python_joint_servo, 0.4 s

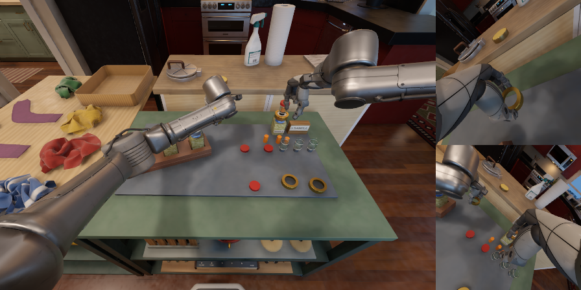R joints 96 79 -96 128 62 -54 71, 625 -238 255, 0 0 -100, 98 20 0, 22, tips 14 24 134, 17 77 135, 7 47 80, -11 43 71. L joints 65 13 -54 64 25 -80 68, 809 11 84, 0 0 -100, -98 -20 0, 51, tips 13 -17 134, 26 -85 135, 7 -84 135, -11 -47 60. Torso joints 680. Base. Head 0 46. Camera 137 -2 599, 69 0 -72, 0 -100 0
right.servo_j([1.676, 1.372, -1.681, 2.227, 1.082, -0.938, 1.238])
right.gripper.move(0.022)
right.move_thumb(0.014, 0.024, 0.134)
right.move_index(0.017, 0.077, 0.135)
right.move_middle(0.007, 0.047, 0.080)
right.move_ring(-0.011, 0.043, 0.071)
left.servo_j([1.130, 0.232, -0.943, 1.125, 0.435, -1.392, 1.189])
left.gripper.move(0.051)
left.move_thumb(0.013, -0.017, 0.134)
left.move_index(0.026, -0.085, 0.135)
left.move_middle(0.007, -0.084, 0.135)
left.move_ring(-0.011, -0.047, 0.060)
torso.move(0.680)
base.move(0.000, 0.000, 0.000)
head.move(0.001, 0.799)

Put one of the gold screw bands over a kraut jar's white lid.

right.move_thumb(0.014, 0.025, 0.134)
right.move_index(0.016, 0.076, 0.135)
right.move_ring(-0.011, 0.044, 0.071)
left.servo_j([1.075, 0.369, -0.860, 1.430, 0.452, -1.579, 1.176])
left.gripper.move(0.036)
left.move_thumb(0.014, -0.036, 0.131)
left.move_index(0.025, -0.074, 0.134)
left.move_middle(0.007, -0.075, 0.133)
